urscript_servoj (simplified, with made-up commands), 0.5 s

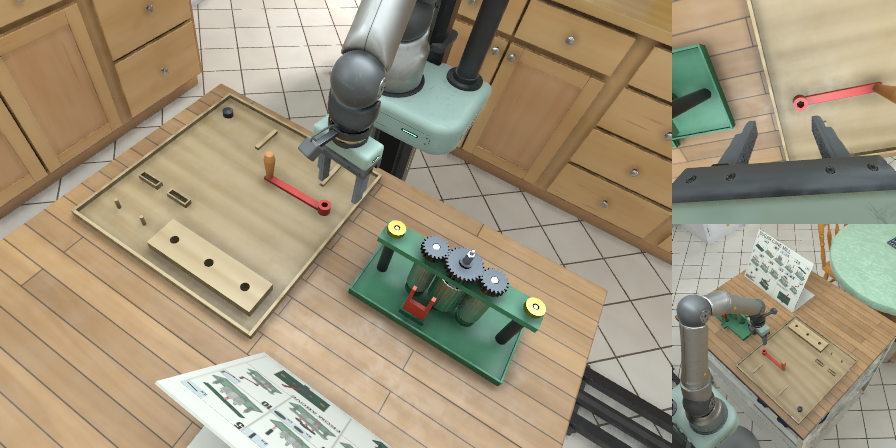R joints -31 18 -18 121 9 42 13, 445 106 112, 0 0 -100, -11 -99 0, 66. Torso joints 536. Base. Camera 924 331 718, -54 -25 -81, -54 84 10
servoj([-0.5361, 0.3182, -0.3220, 2.1039, 0.1515, 0.7410, 0.2293])
rq_move(102)
set_torso([0.536])
set_base([0.000, 0.000, 0.0000])

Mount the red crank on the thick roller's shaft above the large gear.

servoj([-0.4324, 0.3970, -0.2774, 2.1785, 0.1916, 0.5844, 0.0148])
set_base([0.000, 0.000, 0.0002])
